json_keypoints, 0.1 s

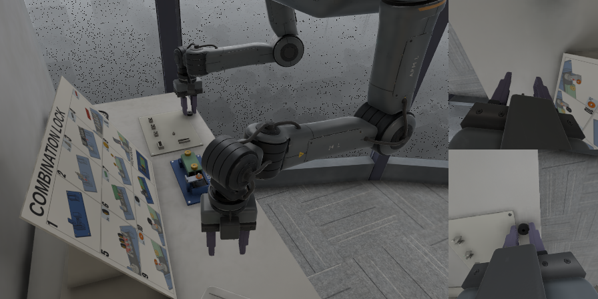R 230 -357 21, 0 0 -100, -100 -3 0, 25. L 347 300 90, 0 0 -100, 95 -32 0, 49. Base. Camera 495 633 595, -31 -74 -60, -93 37 2
{"right": {"points": [230.0, -357.3, 140.9, 252.7, -356.5, 20.9, 207.8, -358.1, 20.8]}, "left": {"points": [347.0, 300.2, 210.3, 379.8, 289.5, 90.4, 314.7, 311.1, 90.2]}, "base": [0.0, 0.0, 0.000]}

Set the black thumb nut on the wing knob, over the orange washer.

{"right": {"points": [229.9, -357.3, 141.0, 248.8, -356.7, 21.1, 211.5, -358.0, 21.0]}, "left": {"points": [346.7, 300.5, 210.4, 379.6, 289.8, 90.5, 314.4, 311.4, 90.3]}, "base": [0.0, 0.1, 0.000]}
